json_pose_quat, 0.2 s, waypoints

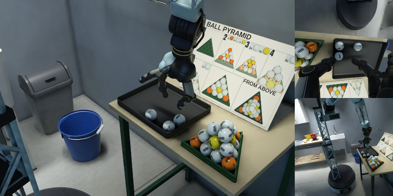R 399 -380 135, 3 17 -99, 18 97 17, 47, tips 0 -36 176, 30 124 157, 0 34 178, -30 124 157. Camera -353 -852 736, 66 51 -56, 59 -80 -3
{"arm": {"position": [0.399, -0.380, 0.135], "rotation": [0.005, 0.091, 0.992, 0.085], "gripper": 0.047, "thumb": [0.000, -0.036, 0.176], "index": [0.030, 0.124, 0.157], "middle": [0.000, 0.034, 0.178], "ring": [-0.030, 0.124, 0.157]}}

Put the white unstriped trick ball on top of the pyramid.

{"arm": {"position": [0.398, -0.335, 0.111], "rotation": [0.008, 0.090, 0.992, 0.090]}}
